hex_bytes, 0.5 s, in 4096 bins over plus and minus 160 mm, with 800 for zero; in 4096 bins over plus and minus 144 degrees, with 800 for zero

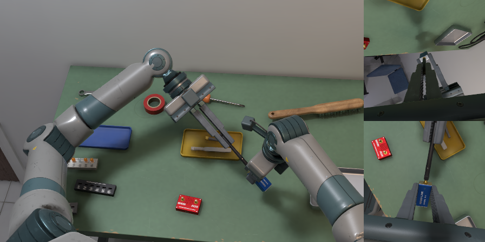R 86 1294 771, -22 95 22, 70 0 71, 27. L 17 1248 840, 62 50 -60, 77 -26 58, 6. Camera 1395, -6 81 59, 100 8 0

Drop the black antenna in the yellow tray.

800800800800800800DD98098038068017FF4FCFFC
